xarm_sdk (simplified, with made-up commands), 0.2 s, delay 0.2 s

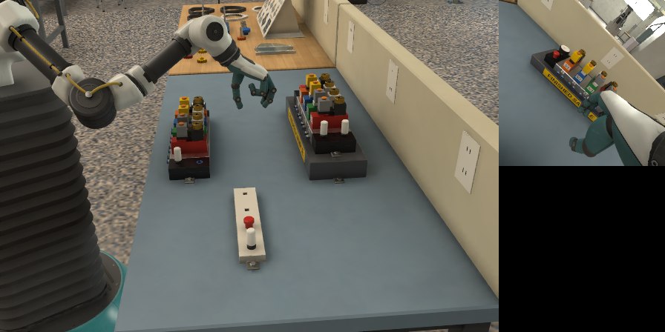R 514 -515 140, 0 0 -100, 94 -34 0, 49, tips 15 15 124, 24 79 125, 7 79 126, -10 41 66, -21 39 59. Base. Camera -175 -1563 638, 47 74 -48, 83 -55 -3
arm.set_servo_cartesian([513.7, -515.3, 140.0, -180.0, -0.1, 70.1])
arm.set_gripper_position(435)
arm.move_thumb(14.8, 14.7, 124.4)
arm.move_index(24.0, 78.7, 125.3)
arm.move_middle(6.5, 78.8, 125.8)
arm.move_ring(-9.6, 40.5, 65.7)
arm.move_little(-21.5, 39.2, 59.4)
base.move(0.0, 0.0, 0.0)

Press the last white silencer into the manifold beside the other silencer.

arm.set_servo_cartesian([527.0, -614.8, 137.8, -180.1, -0.2, 55.4])
arm.set_gripper_position(438)
arm.move_thumb(14.8, 14.8, 124.4)
arm.move_index(24.0, 78.6, 125.4)
arm.move_ring(-9.7, 40.4, 65.5)
arm.move_little(-21.6, 39.0, 59.1)
base.move(0.0, -0.1, 0.0)
